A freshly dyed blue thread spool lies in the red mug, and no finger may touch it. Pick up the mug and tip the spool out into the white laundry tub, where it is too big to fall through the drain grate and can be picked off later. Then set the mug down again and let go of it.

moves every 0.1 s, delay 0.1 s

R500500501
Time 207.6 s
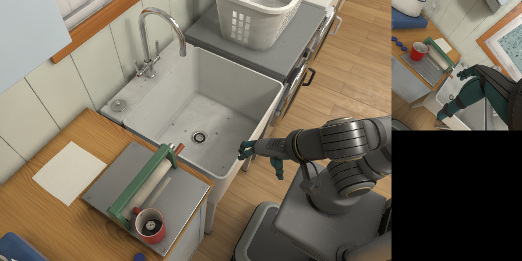C556 R537645324500600500416500554080t513490603i518589604m503590605e632620338

Rt500499500i500502500
Rt500493497i500508496m500505498
Rt499487493i500515491m500512493
Rt500483488i500518487m500516489
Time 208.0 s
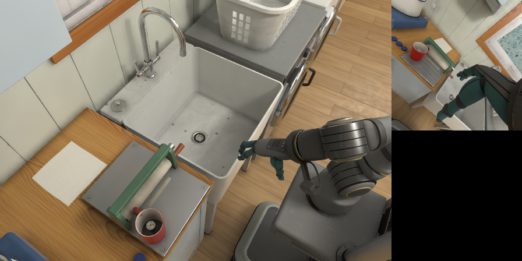C556 R537645324500600500416500554080t512486602i518592603m503592604e632620338

Rt499485488i500516488m500516488
Ri500512489m500511491
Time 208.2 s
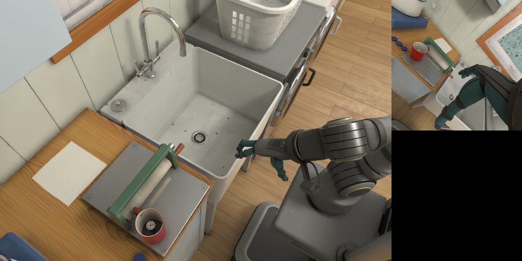C556 R537645324500600500416500554080t512475595i518603597m503602597e632620338

Rt501496496i500505495
Rt501498498
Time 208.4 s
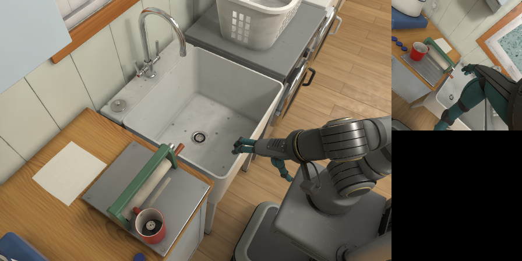C556 R537645324500600500416500554080t512470590i518610590m503609592e632620338

hold
R498500500499499500500
R495503494497496500500
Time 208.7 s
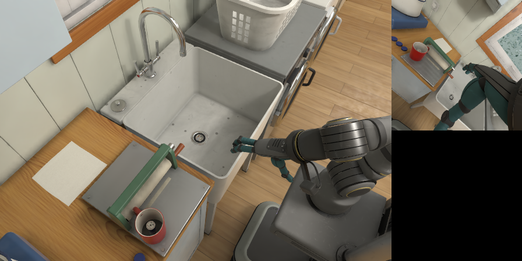C556 R537645324500600500416500554080t513469589i518610590m503611591e632620338

R489508483493492500500
R483514470488486500500e491497499
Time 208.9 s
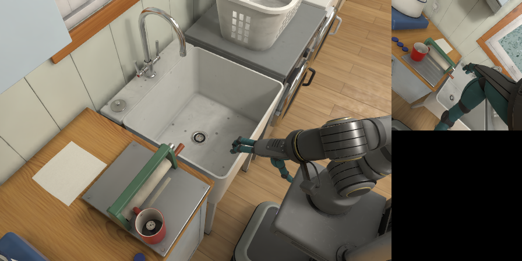C556 R536645323500600498414501551080t513469589i518610590m503611591e631620338

R477518456482481501500e487496498
R472518444477478503500e484495498
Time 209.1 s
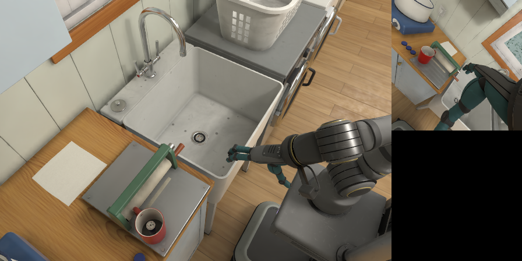C556 R533648316501600491410505543080t513469589i518610590m503611591e629619338

R468515435472478507500e480495499
R464510431467480510500e477495499
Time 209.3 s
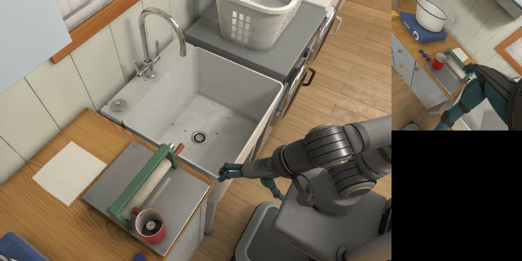C556 R528651305502597477405509529080t513469589i518610590m503611591e625618338

R460503434463485514500e475496498
R453497444462493517500e473496497
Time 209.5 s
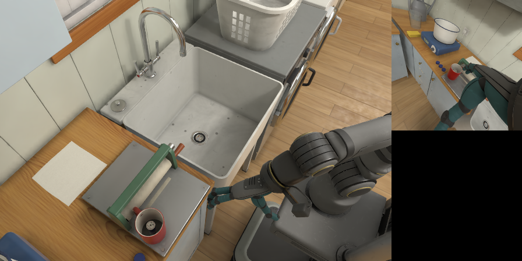C556 R522653292500591458401507515080t513469589i518610590m503611591e620618337

R447494460463504519500e472497496
R442497481466515518500
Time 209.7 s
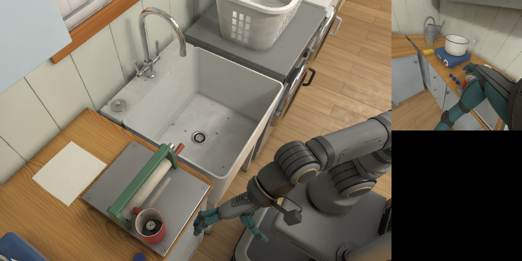C556 R513652281494578438401501510080t513469589i518610590m503611591e615617336

R440504503471525515500
R441516524478533511500
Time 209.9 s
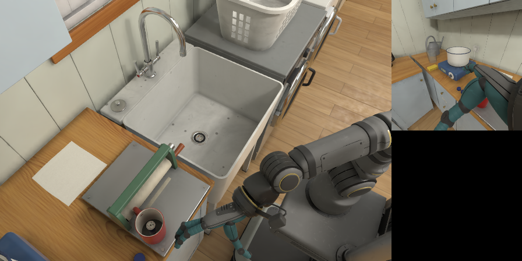C556 R503651277480563425402494521080t513469589i518610590m503611591e610617336

R448530541486538506500
R460542553493541500500
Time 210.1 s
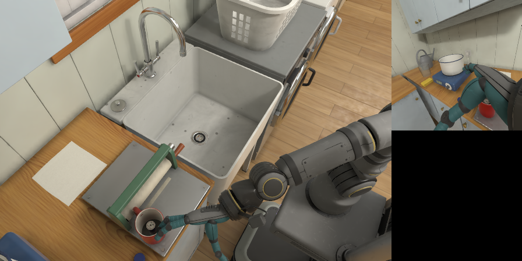C556 R491654281461551423409492541080t513469589i518610590m503611591e604617335

R474551559499541494500
R488555558503538490500
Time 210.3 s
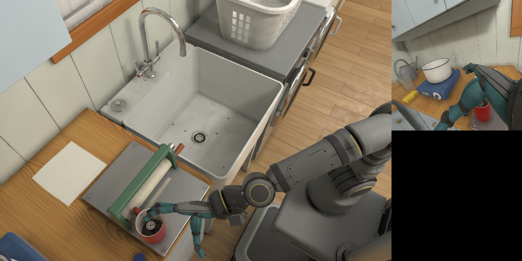C556 R484661291443548433422495562080t513469589i518610590m503611591e600617333

R498553552505532488500
R505546543505526488500
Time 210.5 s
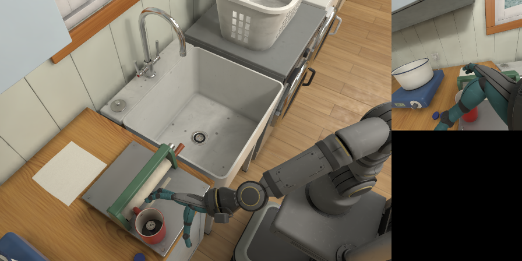C556 R481671301433554448438498578080t513469589i518610590m503611591e597618332

R508535532504519489500
R507521520503512493500
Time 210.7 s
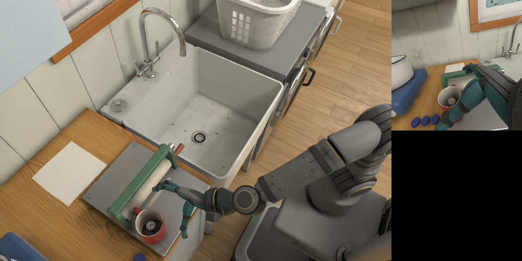C556 R482679309431560460450500587080t513469589i518610590m503611591e594619332

R504510510502506496500
hold
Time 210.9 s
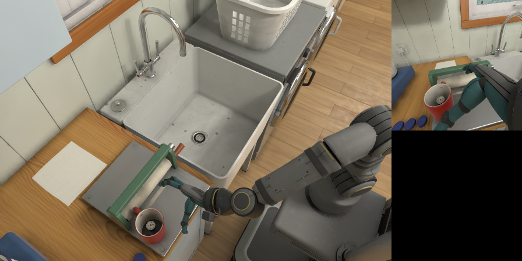C556 R483683312431563466456500590080t513469589i518610590m503611591e594619332

hold
hold
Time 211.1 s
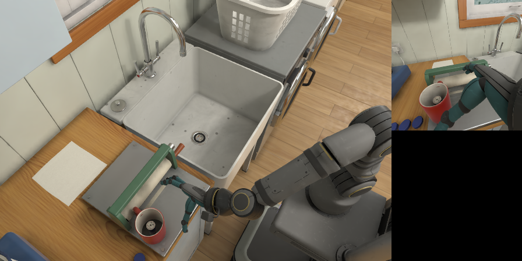C556 R484683313431564467457500590080t513469589i518610590m503611591e593619332

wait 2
R500499502
R500499503
hold
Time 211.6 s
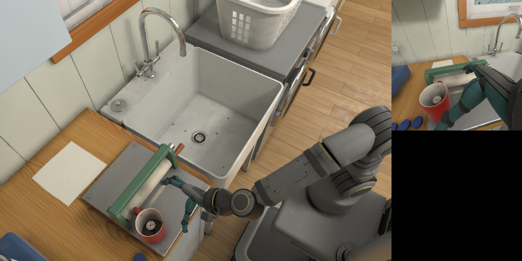C556 R484683313431564467457500590080t513469589i518610590m503611591e593619332

hold
hold
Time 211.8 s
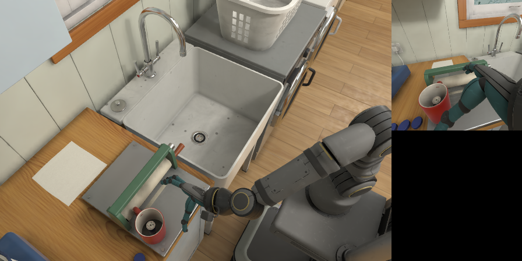C556 R484683313431564467457500590080t513469589i518610590m503611591e593619332

R496504499t500503503i500497503m500497503
R491511497t500508507i500492507m500492507
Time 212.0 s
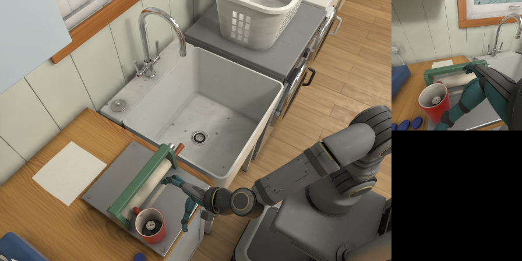C556 R484683313431564467457500590080t513469589i518610590m503611591e593619332

R483521493t500510509m500493506
R477528490t500508506i500495503m500497501
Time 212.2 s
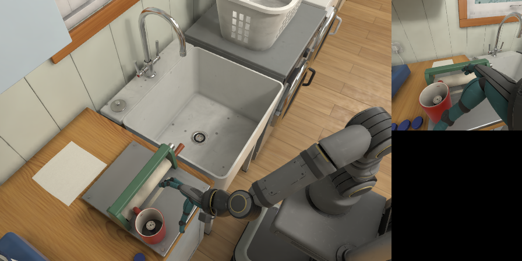C556 R482686312431564467457500590080t513473593i518606594m503606595e592619331

R473533488t500497497i500496502m500498501
R473533489t500498498i500496502m500495503
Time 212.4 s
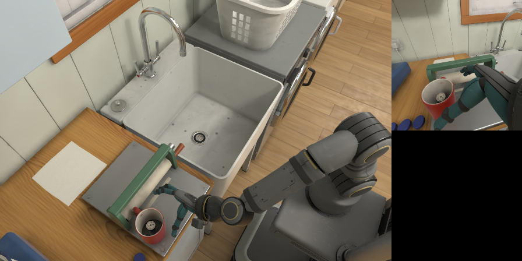C556 R476693309431565467457500590080t513477596i518602596m503604596e582623328

R478527491i500497503m500496504
R485519494t500501501i500498502m500496503
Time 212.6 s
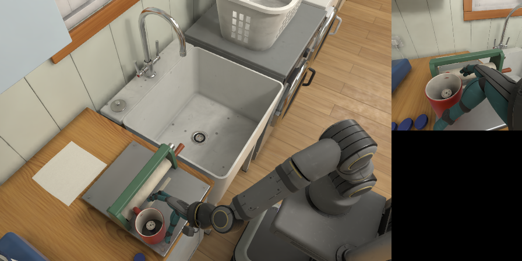C556 R471698307431565467457500590080t513475594i518600598m503601598e576627326

R492510497t500502502
Rt500503502
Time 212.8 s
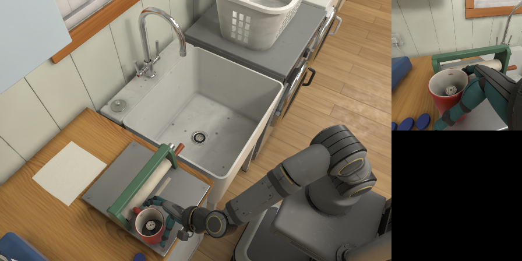C556 R469701307431565467457500590080t513476595i518599599m503599600e574628325

Rt500505503i500498501
Rt500514506i500489504m500494502
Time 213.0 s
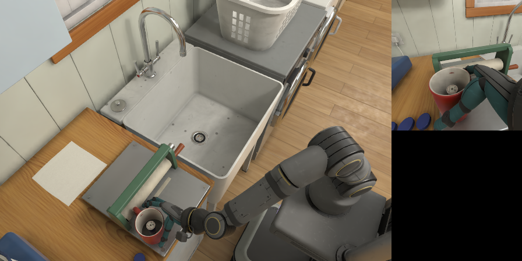C556 R469701306431564467457500590080t513478597i518599599m503599600e574629325

Rt500500501i501500500m500501500
Rt500499500i500498501m500499501
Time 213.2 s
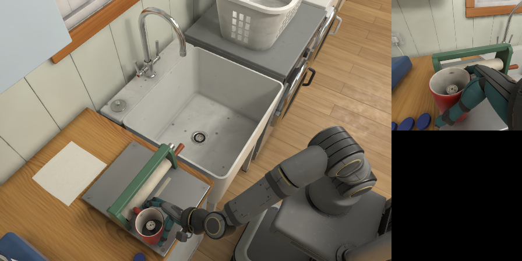C556 R469701306431564467457500590080t513485600i518593601m503596601e574629325

Rt500499500i500500501m500497503
Ri500497502
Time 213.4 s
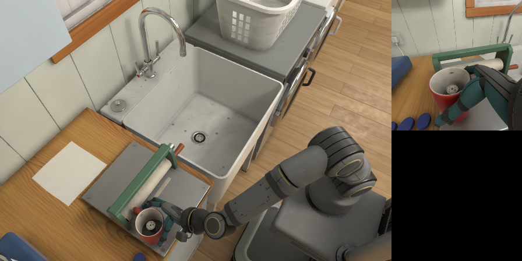C556 R469701306431564467457500590080t513482599i518595601m503597601e574629325

Rt500505502i500496502m500495503
Rt500504502i500495502m500494502
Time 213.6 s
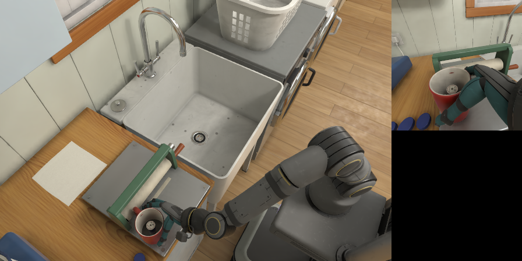C556 R469701306431564467457500590080t513483600i518593602m503594603e574629325

Ri500496502m500494502
Rm500495501
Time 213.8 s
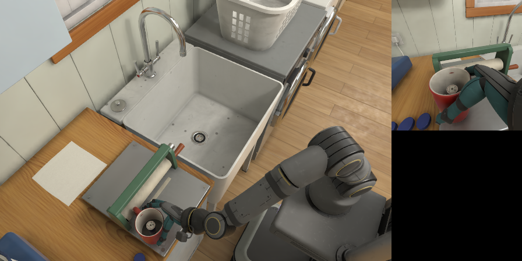C556 R469701306431564467457500590080t513486601i518590603m503590605e574629325

Rt500504502i500498502m500496501
Ri500498501m500495500
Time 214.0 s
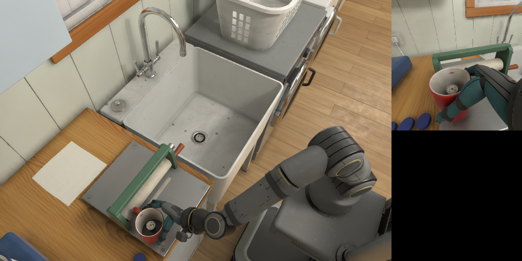C556 R469701306431564467457500590080t512487602i518589604m503587605e574629325

Rt500504502i500501500m500495500
Rt501500500m500495500
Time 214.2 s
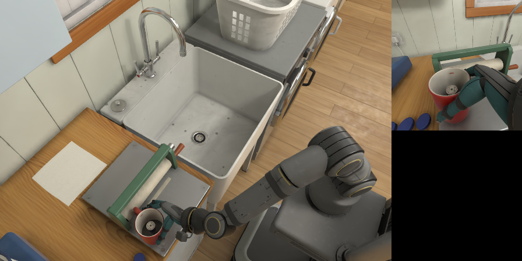C556 R469701307431564467457500590080t512488603i518589604m504584605e574629325

Rm500495500
Rm500495500
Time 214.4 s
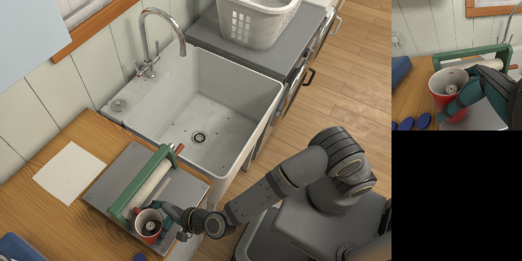C556 R469701306431564467457500590080t513486602i518591604m504581605e574629325

Rm500495500
Rt500520505i500488503
Rt500538505i499477505m500490500
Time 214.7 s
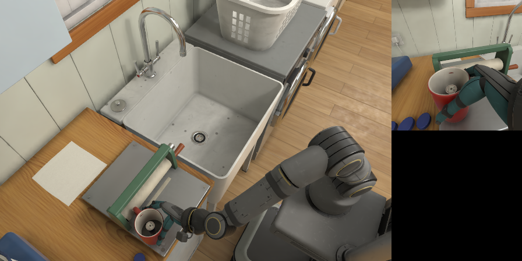C556 R469701306431564467457500590080t513487602i518589604m503580605e574629325

Rt502552500i499469503m500484498
R499500502m500482498
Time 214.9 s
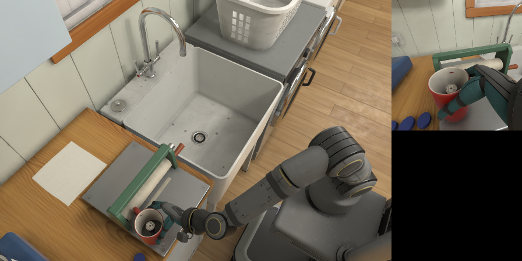C556 R470701306431564467457500590072t512496605i517583606m503580605e574629325

Rt503546497i500472501m500479497
hold
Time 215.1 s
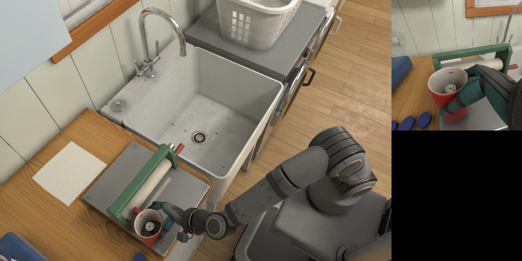C556 R470701306431564467457500590070t512497605i518581606m503579605e574629325

hold
R499493502
R500484501
R501471500
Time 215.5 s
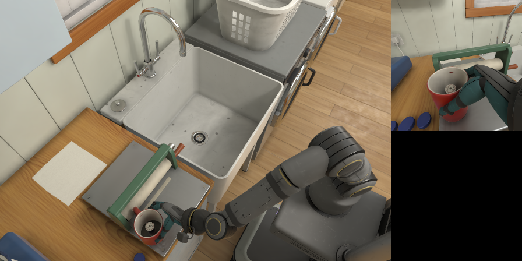C556 R470700306431564467457500590070t512497605i518581606m503579605e575628326

R504463499
R504464499
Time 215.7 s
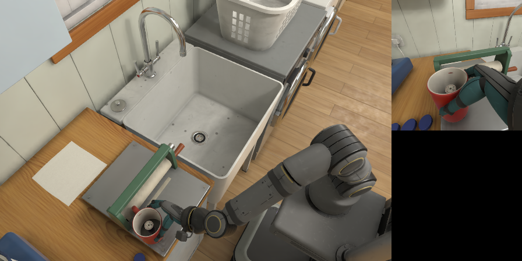C556 R470695306431564467457500590070t512497605i518581606m503579605e577626327

R503472500
R501483501
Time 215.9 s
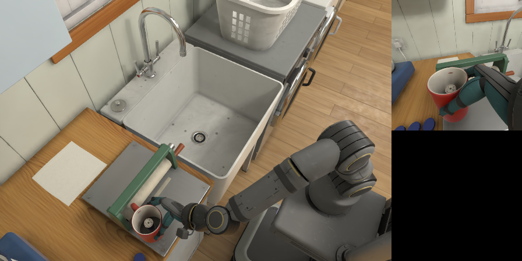C556 R470689305431564467457500590070t512497605i518581606m503579605e580625328

hold
hold
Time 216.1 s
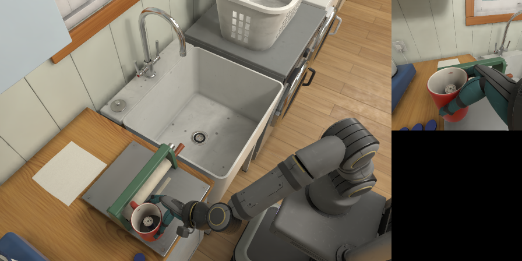C556 R470686306431564467457500590070t512497605i518581606m503579605e580624328

R501499501
hold
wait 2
